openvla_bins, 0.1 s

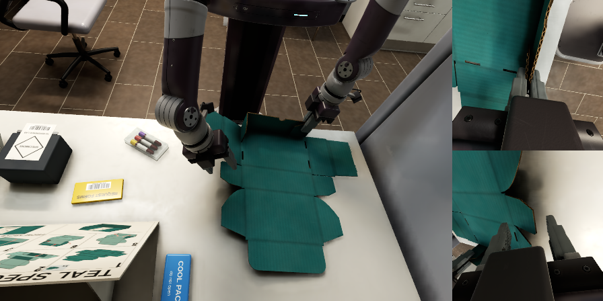R -13 39 616, 35 49 80, -94 19 29, 56. L 251 -75 737, -23 55 80, -1 -82 57, 9. Base. Camera 607, 10 -55 -83

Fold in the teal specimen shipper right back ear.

131 134 137 128 128 128 153 128 128 128 128 128 128 0 128 128 128
